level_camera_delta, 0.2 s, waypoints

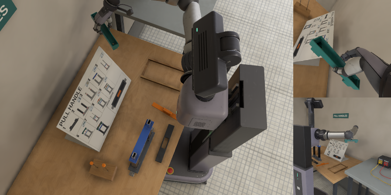R -175 1018 739, 0 100 0, -83 0 -56, 27, tips 15 22 105, 17 61 106, 4 61 106, -8 34 56. Base. Camera 1349, 1 93 37, 100 -1 0

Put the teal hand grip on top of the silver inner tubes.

R472467442500514500485t500521494i500490498m500491497r500500500 B500500500
